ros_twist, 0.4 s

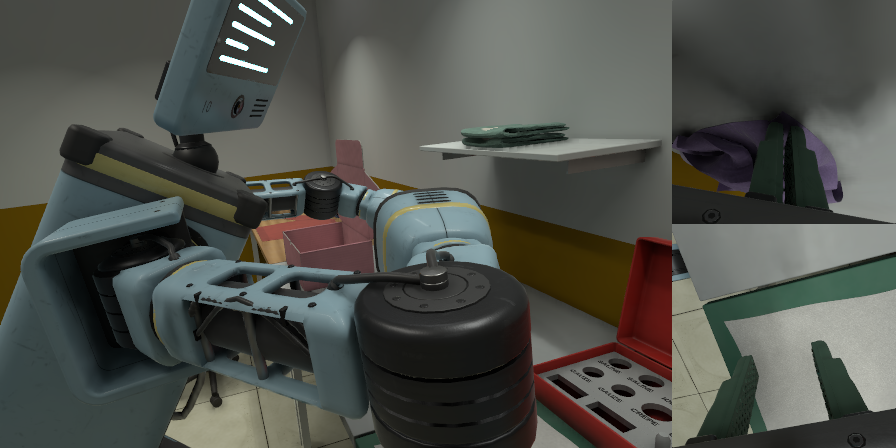R 390 -242 122, -1 2 -100, 100 -2 -1, 43. L 726 216 17, 37 44 -82, -76 65 0, 4. Base. Camera 149 -725 466, 26 94 -24, 95 -29 -10

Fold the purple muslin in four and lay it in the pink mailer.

right_twist: {linear: {x: 0.000, y: 0.000, z: 0.000}, angular: {x: 0.00, y: 0.00, z: 0.00}}
right_gripper: {position: 0.043}
left_twist: {linear: {x: -0.075, y: -0.046, z: 0.003}, angular: {x: -0.05, y: 0.04, z: 0.00}}
left_gripper: {position: 0.007}
cmd_vel: {linear: {x: 0.000, y: 0.000}, angular: {z: 0.000}}
